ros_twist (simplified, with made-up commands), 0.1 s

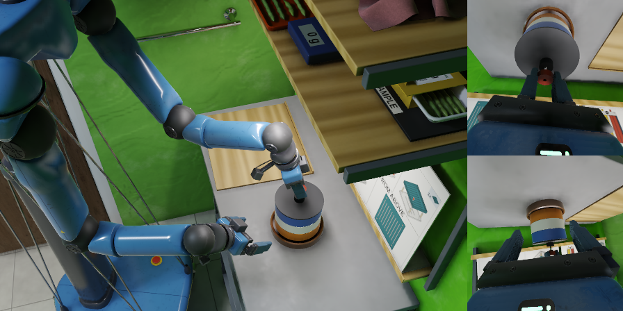R 520 -118 134, 51 55 -66, -73 68 0, 94. L 640 6 189, 30 6 -95, -20 98 0, 30. Base. Camera 599 -849 1258, -11 67 -74, 99 12 -4

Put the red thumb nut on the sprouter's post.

right_twist: {linear: {x: 0.000, y: 0.000, z: 0.000}, angular: {x: 0.00, y: 0.00, z: 0.00}}
right_gripper: {position: 0.094}
left_twist: {linear: {x: -0.009, y: 0.002, z: -0.020}, angular: {x: 0.00, y: 0.00, z: 0.00}}
left_gripper: {position: 0.001}
cmd_vel: {linear: {x: 0.000, y: 0.000}, angular: {z: 0.00}}
